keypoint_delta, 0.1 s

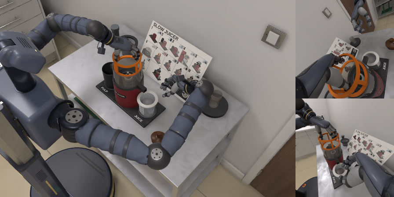R 81 953 750, -64 77 -2, -3 0 100, 26, tips 15 26 124, 24 67 126, 6 67 125, -10 40 66, -21 39 60. L -100 930 921, 4 100 8, -99 5 -11, 92, tips 13 2 126, 21 -104 125, 4 -106 126, -13 -108 121, -27 -101 104. Base. Camera 1245, 1 80 60, 100 -1 0

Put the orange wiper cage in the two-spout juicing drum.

R500500500500500496500500505t500500500i500500500r500500500l500501499 L499505500494500499503501500t507531487i500498500m500472488r496490496l499497499 B500500500
